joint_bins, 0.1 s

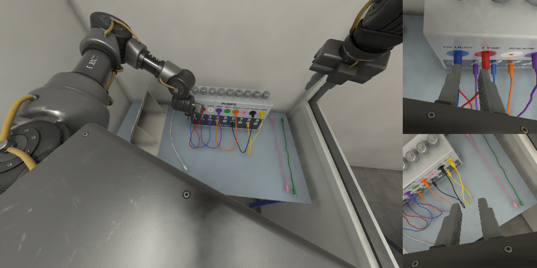R joints 133 15 -112 105 -69 17 0, 546 -111 1353, 34 0 -94, 0 -100 0, 25. L joints 94 39 -123 122 -61 -49 -2, 532 292 1060, 58 10 -81, 17 -99 0, 25. Torso joints 928. Base. Head 28 58. Camera 111 31 1609, 46 25 -85, 47 -88 0

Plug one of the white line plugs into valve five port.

128 128 128 128 128 128 128 57 126 135 130 132 143 129 97 57 128 128 128 128 128 128
